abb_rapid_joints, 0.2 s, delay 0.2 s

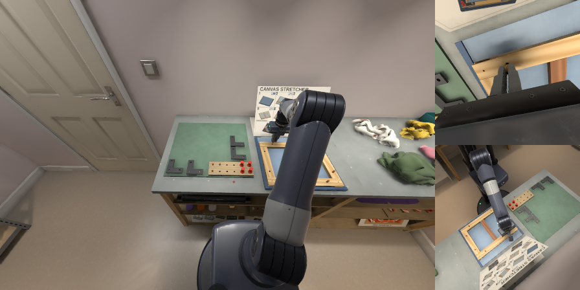R joints 17 52 64 0 64 -17, 596 -160 67, 0 0 -100, 1 -100 0, 7. Torso joints 519. Base. Camera 19 155 682, 65 2 -76, 2 -100 0
MoveAbsJ [16.7,51.8,63.8,0.2,64.3,-17.2], vmax, fine, tool0;
g_MoveTo 6.7;
Set_torso [519.3];
Set_base [0.0,0.0,0.0];

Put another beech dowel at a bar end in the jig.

MoveAbsJ [16.6,51.5,64.2,0.2,64.2,-17.0], vmax, fine, tool0;
g_MoveTo 0.0;
Set_base [0.1,0.1,0.0];
